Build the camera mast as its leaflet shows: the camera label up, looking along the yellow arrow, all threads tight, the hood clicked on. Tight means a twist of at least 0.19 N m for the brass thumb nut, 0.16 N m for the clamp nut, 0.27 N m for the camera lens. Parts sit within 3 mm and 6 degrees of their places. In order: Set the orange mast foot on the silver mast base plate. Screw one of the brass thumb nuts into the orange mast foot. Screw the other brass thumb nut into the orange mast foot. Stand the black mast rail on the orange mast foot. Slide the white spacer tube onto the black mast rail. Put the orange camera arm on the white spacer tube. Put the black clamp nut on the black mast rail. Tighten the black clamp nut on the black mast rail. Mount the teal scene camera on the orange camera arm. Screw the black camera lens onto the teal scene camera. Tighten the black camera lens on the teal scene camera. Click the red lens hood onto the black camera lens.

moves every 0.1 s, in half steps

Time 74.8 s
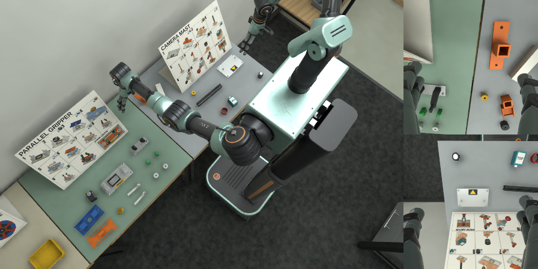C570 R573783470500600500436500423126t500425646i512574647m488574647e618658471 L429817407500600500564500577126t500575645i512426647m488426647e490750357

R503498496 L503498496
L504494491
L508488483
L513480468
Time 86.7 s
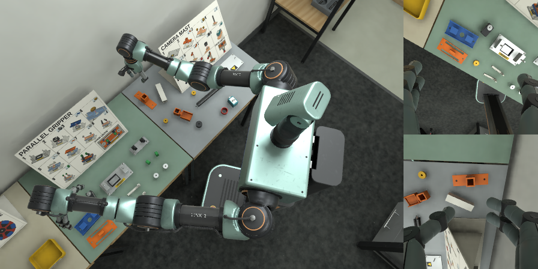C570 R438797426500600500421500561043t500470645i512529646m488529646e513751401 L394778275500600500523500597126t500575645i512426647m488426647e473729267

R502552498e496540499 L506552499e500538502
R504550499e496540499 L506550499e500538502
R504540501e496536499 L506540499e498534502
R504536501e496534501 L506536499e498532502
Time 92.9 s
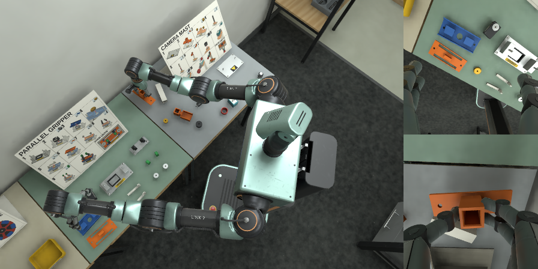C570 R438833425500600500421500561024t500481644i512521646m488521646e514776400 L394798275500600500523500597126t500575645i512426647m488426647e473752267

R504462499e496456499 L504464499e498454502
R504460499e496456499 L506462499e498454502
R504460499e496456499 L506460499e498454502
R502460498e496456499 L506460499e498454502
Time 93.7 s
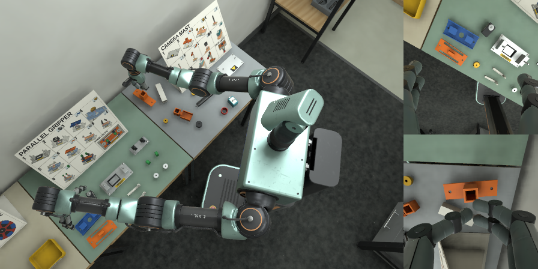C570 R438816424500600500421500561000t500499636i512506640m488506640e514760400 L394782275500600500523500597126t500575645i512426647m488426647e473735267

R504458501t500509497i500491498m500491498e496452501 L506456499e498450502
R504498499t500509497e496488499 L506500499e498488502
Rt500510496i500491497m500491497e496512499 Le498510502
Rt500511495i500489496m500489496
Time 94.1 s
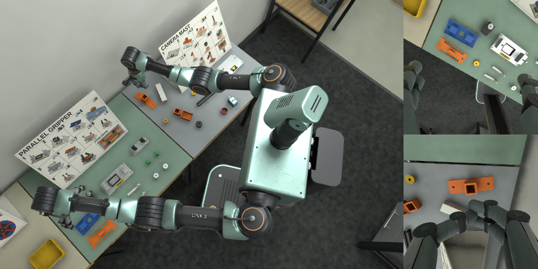C570 R438815424500600500421501561000t500500638i512505642m488505642e514758400 L395780275501600500523500597126t500575645i512426647m488426647e473734267

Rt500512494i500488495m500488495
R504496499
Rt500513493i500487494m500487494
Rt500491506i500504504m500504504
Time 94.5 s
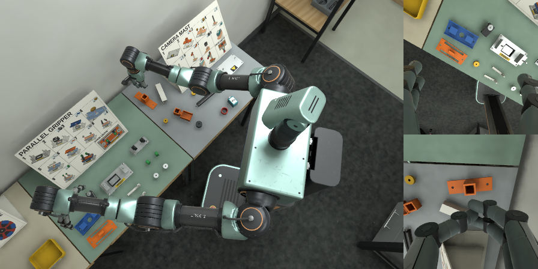C570 R438814425500600500421500561000t500501639i512504643m488504643e514758400 L394779275500600500523500597126t500575645i512426647m488426647e473734267

hold
Rt500488505i500508503m500508503
R502488498t500481503i500515502m500515502
R504476499500498500500t500476502i500521501m500521501
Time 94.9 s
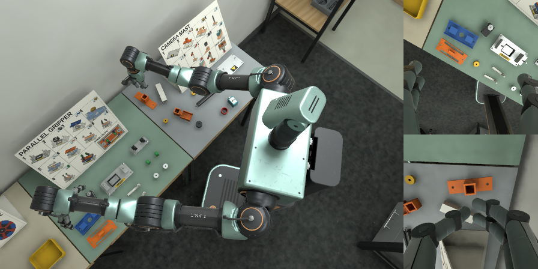C570 R438813425500600500421500561007t500488645i512512647m488512647e514758400 L394780275500600500523500597126t500575645i512426647m488426647e473734267

R506460499500496500500t500480500i500518500m500518500
R508444500500494500500t500489500
R507446497500494500500
R505460497i500501500m500501500
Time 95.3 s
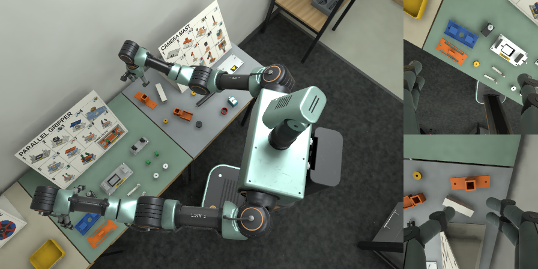C570 R438803424500600500418500558043t500469645i512529647m488529647e514757400 L394779275500600500523500597126t500575645i512426647m488426647e473734267

R504478499500498500500
hold
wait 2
R502496498
R502498498
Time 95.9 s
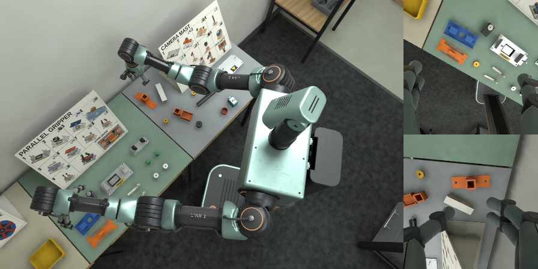C570 R438801424500600500418500557043t500469645i512529647m488529647e514757400 L394779275500600500523500597126t500575645i512426647m488426647e473734267

R502508498e496502499 L504506499e498498502
R504522499e496518501 L504522499e498512502
R504536499e496530499 L506536499e498526502
R502544500e496532499 L504546499e500532502
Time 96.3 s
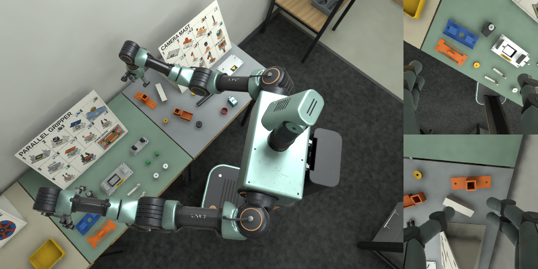C570 R439806424500600500418500557043t500469645i512529647m488529647e514761400 L394785275500600500523500597126t500575645i512426647m488426647e473738267

R502544500e496534499 L504544499e498532502
R502538498e496534499 L506538499e498532502
R504536499e496534499 L506534499e498532502
R504534499e496532499 L506536499e498530502
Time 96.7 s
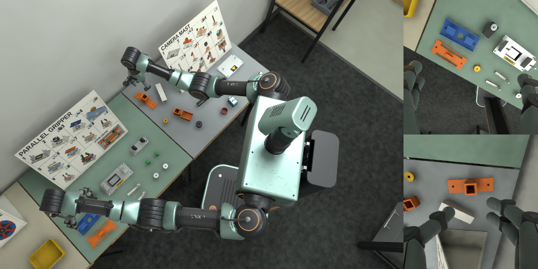C570 R438816424500600500418500557043t500469645i512529647m488529647e514770400 L394794275500600500523500597126t500575645i512426647m488426647e473747267

R504534499e496532501 L506536499e498528502
R502536498e496532501 L504536499e498528502
R502538498e496534501 L504538499e498530502
R502536498e496534501 L504536499e498530502
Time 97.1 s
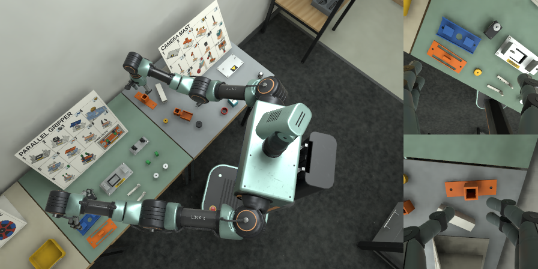C570 R438824424500600500418500557043t500469645i512529647m488529647e514779400 L394803275500600500523500597126t500575645i512426647m488426647e473756267

R504536499e496534501 L506534499e498532502
R504528499e496530501 L506526499e498528502
R502514500e494520501 L506514499e498514502
R502502500
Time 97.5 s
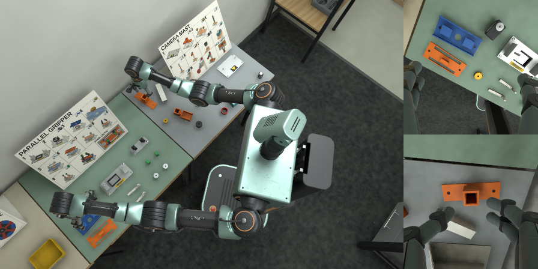C570 R438831424500600500418500557043t500469645i512529647m488529647e514786400 L394809275500600500523500597126t500575645i512426647m488426647e473763267

hold
hold
hold
hold
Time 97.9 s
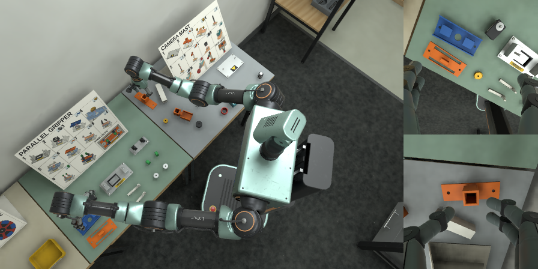C570 R438831424500600500418500557043t500469645i512529647m488529647e513786400 L394809275500600500523500597126t500575645i512426647m488426647e473764267

R502508498
R502516498
R502518498
R502516500
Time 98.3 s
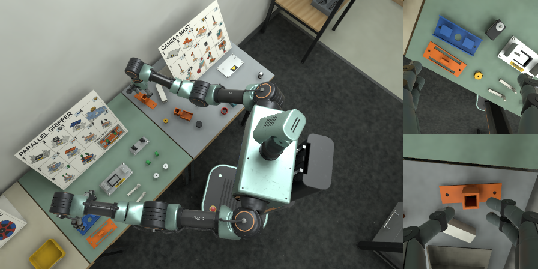C570 R438834424500600500418500557043t500469645i512529647m488529647e514787400 L394809275500600500523500597126t500575645i512426647m488426647e473764267

R502510500
hold
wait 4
R504498501
hold
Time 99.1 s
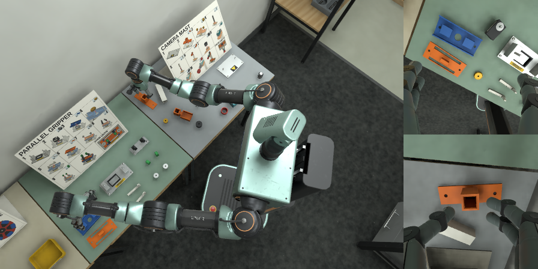C570 R438835425500600500418500557043t500469645i512529647m488529647e514787400 L394809275500600500523500597126t500575645i512426647m488426647e473764267

R504498499
hold
hold
R502506498
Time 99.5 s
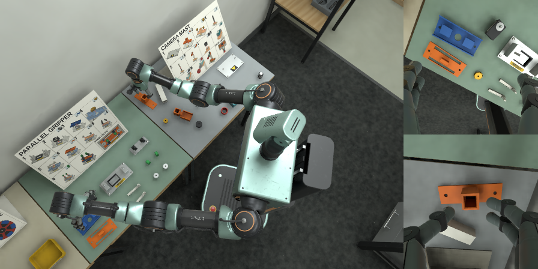C570 R438835425500600500418500557043t500469645i512529647m488529647e514787400 L394809275500600500523500597126t500575645i512426647m488426647e473764267

R502518498
R503528496
R505536497
R504534499
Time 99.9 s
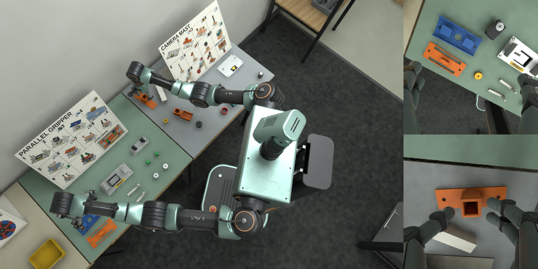C570 R438842424500600500418500557043t500469645i512529647m488529647e514788400 L394809275500600500523500597126t500575645i512426647m488426647e473764267

R502526498
R502518498
R502508498 L504498499
R504502501
